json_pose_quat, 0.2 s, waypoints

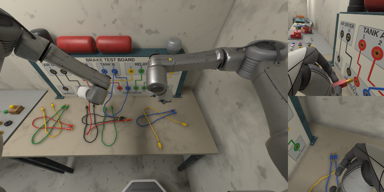R 553 -79 242, 44 35 -83, 0 -92 -39, 12, tips 17 31 122, 18 72 124, 7 47 80, -11 44 71. L 642 329 209, 68 7 -73, -6 -99 -15, 0, tips 18 -40 123, 19 -62 124, 7 -49 67, -11 -46 60. Base. Head -1 47. Camera 137 0 703, 68 -1 -74, -1 -100 0
{"right": {"position": [0.553, -0.079, 0.242], "rotation": [0.196, -0.955, 0.043, -0.220], "gripper": 0.012, "thumb": [0.017, 0.031, 0.122], "index": [0.018, 0.072, 0.124], "middle": [0.007, 0.047, 0.080], "ring": [-0.011, 0.044, 0.071]}, "left": {"position": [0.642, 0.329, 0.209], "rotation": [0.059, -0.927, 0.055, -0.365], "gripper": 0.000, "thumb": [0.018, -0.040, 0.123], "index": [0.019, -0.062, 0.124], "middle": [0.007, -0.049, 0.067], "ring": [-0.011, -0.046, 0.060]}, "base": [0.000, 0.000, 0.000], "head": [-0.011, 0.821]}

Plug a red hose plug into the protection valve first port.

{"right": {"rotation": [0.195, -0.955, 0.039, -0.221], "thumb": [0.016, 0.030, 0.122], "middle": [0.006, 0.047, 0.080], "ring": [-0.011, 0.043, 0.071]}, "left": {"position": [0.707, 0.407, 0.106], "rotation": [0.137, -0.969, 0.024, -0.204], "gripper": 0.001, "thumb": [0.021, -0.073, 0.104], "index": [0.025, -0.034, 0.104], "ring": [-0.011, -0.047, 0.060]}}
